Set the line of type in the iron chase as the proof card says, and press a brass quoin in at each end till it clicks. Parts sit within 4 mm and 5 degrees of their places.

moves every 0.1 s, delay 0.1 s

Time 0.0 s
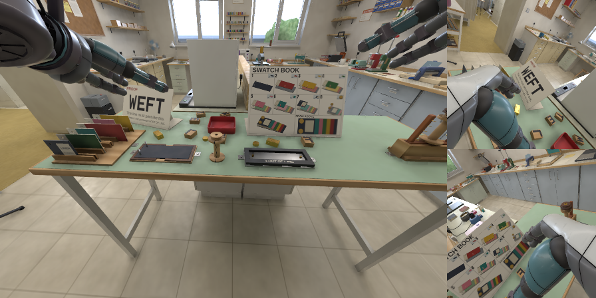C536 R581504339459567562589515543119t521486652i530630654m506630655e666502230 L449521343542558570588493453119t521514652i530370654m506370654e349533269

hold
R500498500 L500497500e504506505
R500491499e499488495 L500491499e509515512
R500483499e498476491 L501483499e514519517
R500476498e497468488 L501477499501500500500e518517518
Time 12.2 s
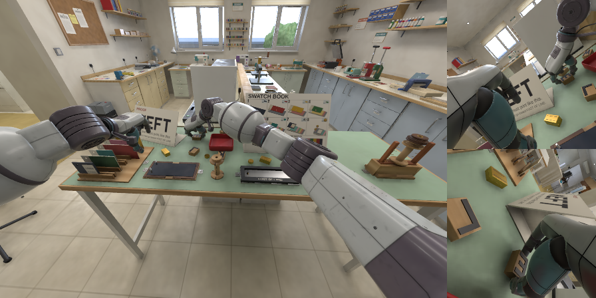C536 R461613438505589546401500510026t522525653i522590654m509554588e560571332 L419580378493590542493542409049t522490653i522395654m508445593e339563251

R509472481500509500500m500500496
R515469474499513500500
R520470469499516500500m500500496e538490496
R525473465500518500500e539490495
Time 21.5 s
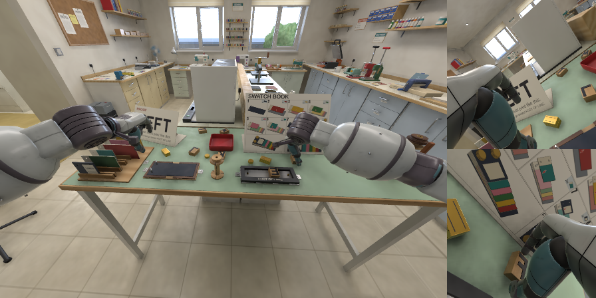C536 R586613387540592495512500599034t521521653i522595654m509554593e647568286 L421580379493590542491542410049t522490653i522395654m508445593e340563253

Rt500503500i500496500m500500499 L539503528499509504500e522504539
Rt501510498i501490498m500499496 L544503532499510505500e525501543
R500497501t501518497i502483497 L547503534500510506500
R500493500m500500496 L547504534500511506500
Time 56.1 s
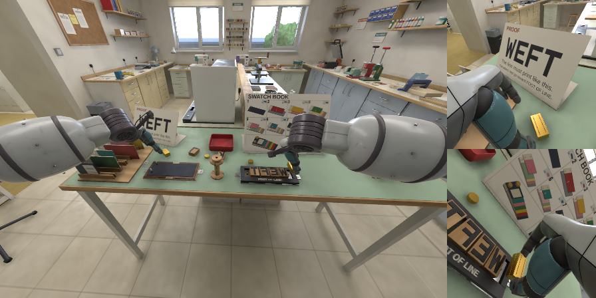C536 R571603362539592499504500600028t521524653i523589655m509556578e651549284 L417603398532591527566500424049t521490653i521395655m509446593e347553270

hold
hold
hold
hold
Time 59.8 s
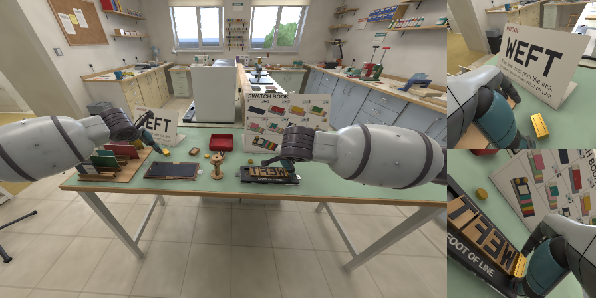C536 R568610362541591500506498600028t521524653i522589655m509556578e649551286 L417603398532591527566500424049t521490653i521395655m509446593e347553270

hold
R500501500t501510498i501490498
Rt500501500i500499500
Rt500499500i500501500
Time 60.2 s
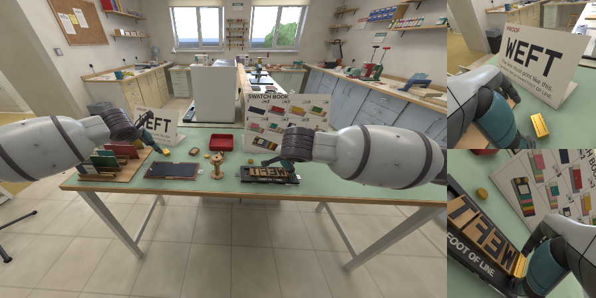C536 R568610362541591500506498600028t521524653i522589655m509556578e649551286 L418603398532591527566500424049t521490653i521395655m509446593e347553270

hold
Rt501499500i500501500
hold
R500500500t501495500i500504500
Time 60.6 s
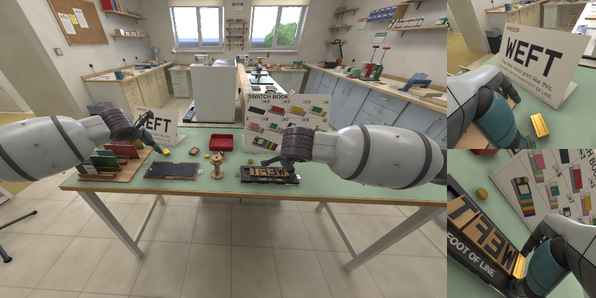C536 R568610362541591499506498600031t521523653i522591655m509556578e649551286 L418603398532591527566500424049t521490653i521395655m509446593e347553270

R500498500t501493500i500506500m500499506
R500491500t501493500m500498509
R500485500t500497500m500499510
R499484497t500501500m500500507
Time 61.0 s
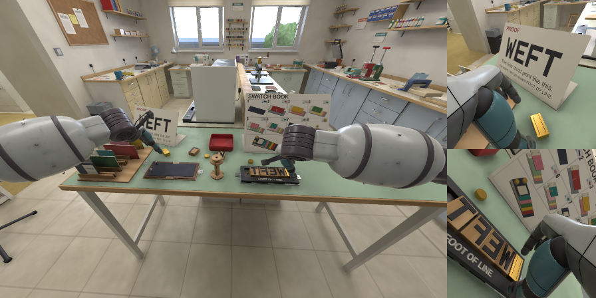C536 R568608362541591500506498600039t522516653i522597655m509554585e649551286 L418603398532591527566500424049t521490653i521395655m509446593e347553270

R499489492m500500505
R499495484m500500504
R498499478
R498504478
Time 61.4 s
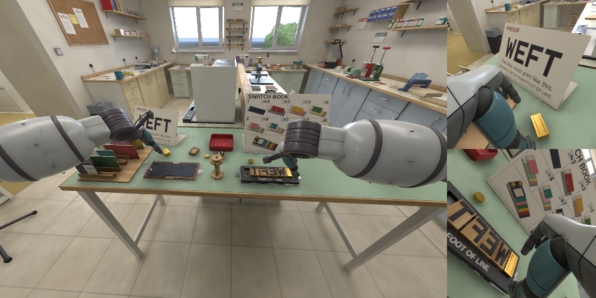C536 R568604357541591500506498600038t522518653i522597655m509554592e650550285 L418603398532591527566500424049t521490653i521395655m509446593e347553270

R499508484500500500500t500501501e502501496
R500513492e501500498
R499515498t500501500
R499515500
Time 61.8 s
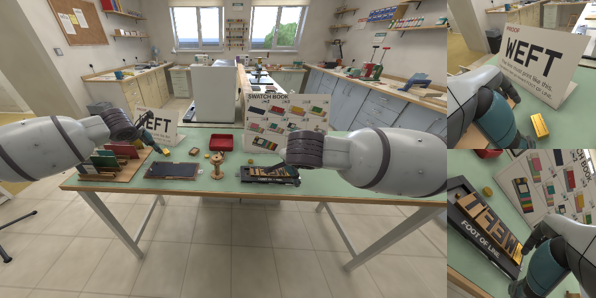C536 R567607352541591500506497600037t522518654i522597655m509554593e652550283 L417603398532591527566500424049t521490653i521395655m509446593e347552270

R500514500
R500514500i500501500
R501512501
R501501501
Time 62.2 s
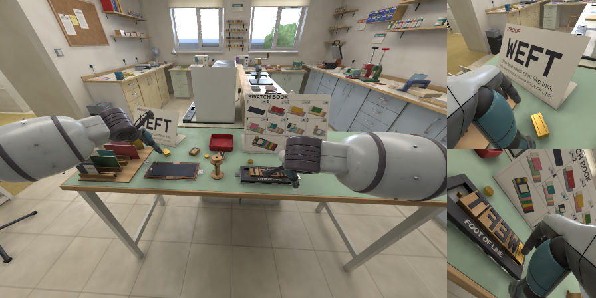C536 R567609353541591503506494600037t522519653i521597654m509554593e651551284 L418602398532591528566500424049t521490653i521395655m509446593e348553271

R501490501
R501488502i501500500
hold
hold
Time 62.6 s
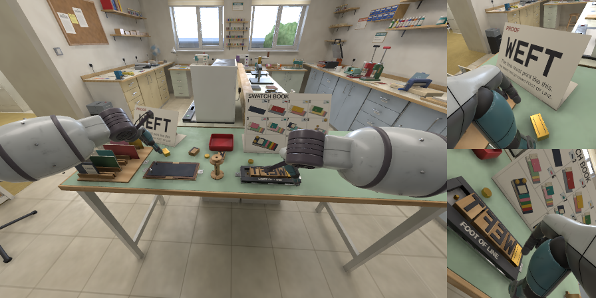C536 R567606352541591500506497600037t522519653i522597654m509554593e652550283 L418603398532591527566500424049t521490653i521395655m509446593e347552269

hold
hold
R500498500t499496500i499504500 L503503502t500499500
R500496500t499492500i499507500 L506505503499500501500t500494500i500505500m500500499
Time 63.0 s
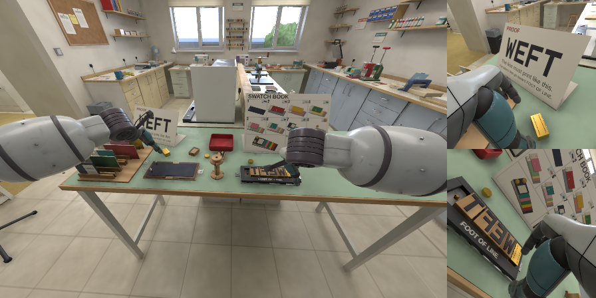C536 R567605352541591500506498600037t522519653i522597654m509554593e652550283 L418602398532591527566500424049t521490653i521395655m509446593e347552269

R500494500t500492500i500507500 L510509506498500502500t500498500i500501500m500499500
R500494500 L512512508498501503500t500496500i500503500m500499500
R500495500i500502500 L512516509t501500500i499500500m500500501
R500496500 L512517508499500502500t501500500i500501500
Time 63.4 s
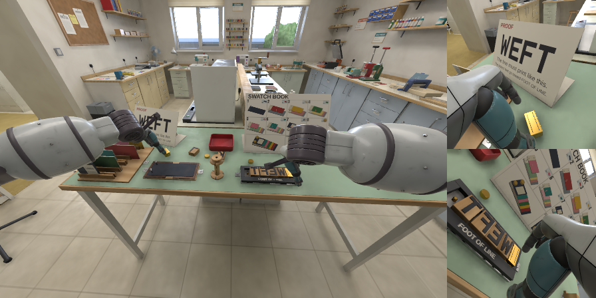C536 R567603352541591500506497600048t521511653i522605654m509554593e652549283 L421606400530592525565500424044t521486653i521398655m509445593e350554274

L508516506t500501500
L506513504
L502509502e502502502
L502505502e501500501
